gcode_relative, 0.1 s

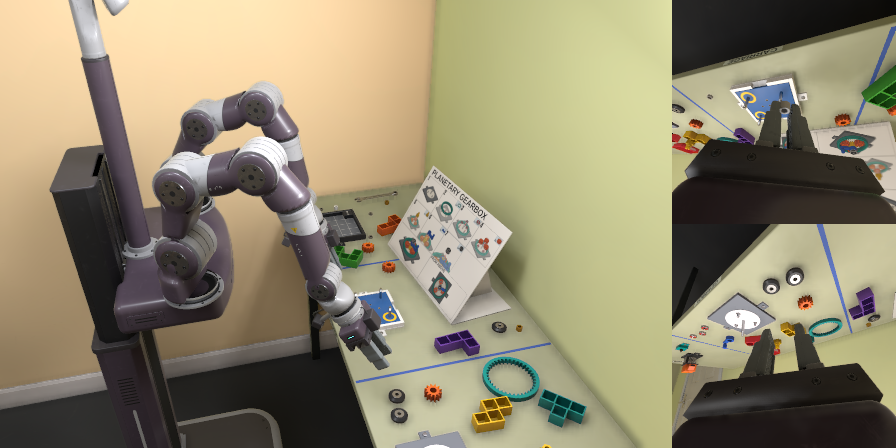R 438 -367 161, 50 -24 -83, 43 90 0, 31. L 424 21 121, 34 -16 -93, 43 90 0, 14. Base. Camera 157 -1203 1040, 18 83 -52, 97 -23 -2

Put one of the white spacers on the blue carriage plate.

T2 G91 G1 X11.2 Y-5.6 Z-1.6 A0.0 B0.0 C0.0 S11.9
